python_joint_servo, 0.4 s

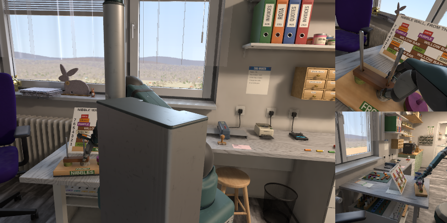R joints -86 59 78 -1 37, 76 728 823, -34 23 -91, 54 84 1, 24, tips 18 22 125, 24 61 125, 7 60 124. Torso joints 614. Base. Camera -350 -324 1341, 68 70 -23, 72 -69 4
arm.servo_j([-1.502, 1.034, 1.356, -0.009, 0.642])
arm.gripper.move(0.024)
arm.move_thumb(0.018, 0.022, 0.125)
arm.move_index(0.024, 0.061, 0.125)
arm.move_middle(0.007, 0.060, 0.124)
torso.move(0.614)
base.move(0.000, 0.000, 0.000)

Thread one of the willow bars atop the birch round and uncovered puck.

arm.servo_j([-1.477, 1.047, 1.326, 0.009, 0.639])
arm.gripper.move(0.009)
arm.move_thumb(0.021, 0.062, 0.109)
arm.move_index(0.021, 0.045, 0.119)
arm.move_middle(0.006, 0.048, 0.118)
base.move(0.000, 0.000, -0.001)
